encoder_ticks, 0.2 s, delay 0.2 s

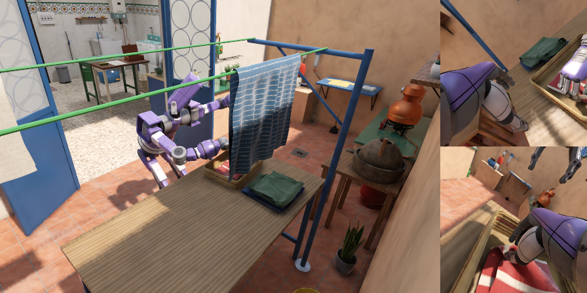R joints 111 6 -72 76 95 -54 -31, 528 203 42, 0 28 -96, 0 96 28, 20, tips 15 29 124, 21 64 125, 4 64 125, -13 65 121. L joints 127 89 -64 117 85 -64 21, 513 353 202, 25 -5 -97, -95 17 -26, 80, tips 15 1 125, 21 -94 126, 4 -94 126, -13 -94 122. Torso joints 263. Base. Camera 1448 -1046 995, -56 66 -50, 75 66 4
3305,2117,1231,2909,3128,1438,1698,20,15,29,124,21,64,125,4,64,125,-13,65,121,3487,3059,1323,3379,3012,1316,2290,80,15,1,125,21,-94,126,4,-94,126,-13,-94,122,263,0,0,2048

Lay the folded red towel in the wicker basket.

3377,2127,1241,2939,3118,1404,1803,24,15,27,124,21,66,125,4,66,125,-13,67,121,3487,3059,1323,3379,3012,1316,2290,79,15,1,125,21,-94,126,4,-94,126,-13,-95,122,263,0,0,2048
